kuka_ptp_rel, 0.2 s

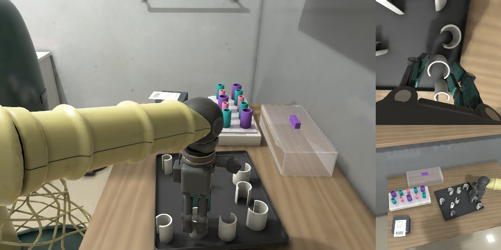R joints 136 72 35 121 96 74 -119, 590 -427 53, 0 0 -100, -33 -94 0, 58. Torso joints 554. Base. Camera 488 -894 526, 15 87 -47, 99 -17 0

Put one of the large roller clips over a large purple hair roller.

PTP_REL {A1 -0.06, A2 -0.06, A3 0.00, A4 -0.03, A5 0.03, A6 -0.05, A7 0.02}
GRIP(31.7)
